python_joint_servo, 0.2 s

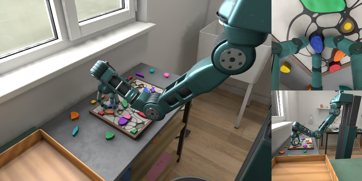R joints -13 32 90 -41 -106 -121, 550 41 815, 0 0 -100, -45 89 0, 32, tips 0 -25 153, 21 12 153, -20 12 152. Torso joints 574. Base. Camera -17 576 1447, 49 -65 -58, -80 -60 -1
arm.servo_j([-0.234, 0.558, 1.568, -0.711, -1.857, -2.107])
arm.gripper.move(0.032)
arm.move_thumb(0.000, -0.025, 0.153)
arm.move_index(0.021, 0.012, 0.153)
arm.move_middle(-0.020, 0.012, 0.152)
torso.move(0.574)
base.move(0.000, 0.000, 0.000)

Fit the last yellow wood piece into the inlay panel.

arm.servo_j([-0.229, 0.589, 1.588, -0.704, -1.877, -2.162])
arm.move_index(0.021, 0.013, 0.153)
arm.move_middle(-0.021, 0.012, 0.153)
